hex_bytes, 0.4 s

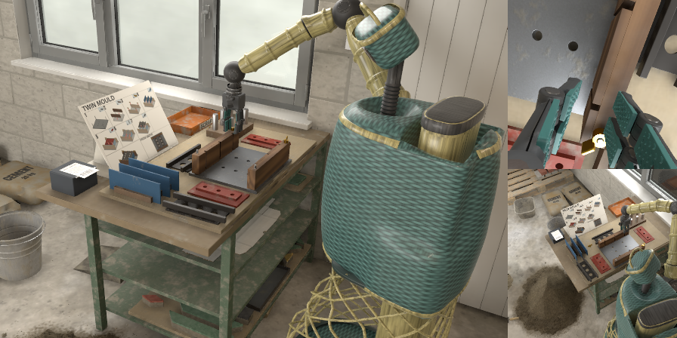R -47 774 1995, 1 100 0, -89 0 45, 39. Base. Camera 1654, 2 43 90, 100 -5 0

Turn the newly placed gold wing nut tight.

62F8DC80B800800800A64800800803
